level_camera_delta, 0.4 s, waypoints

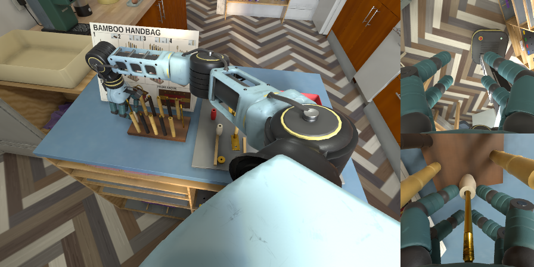R -271 500 461, -1 100 0, -32 0 -95, 20, tips 19 -18 131, 19 18 131, -19 8 128, -19 -9 128. L -401 196 -105, 0 100 0, 63 0 77, 40, tips 19 28 131, 19 -28 131, -19 -28 131, -19 28 131. Base. Head -51 54. Camera 565, 0 81 59, 100 0 0

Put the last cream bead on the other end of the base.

R522399493500468500527t500486500i500513500m500524503r500478502 L500500500500500500501t500499500i500501500m500501500r500499500 B500500500
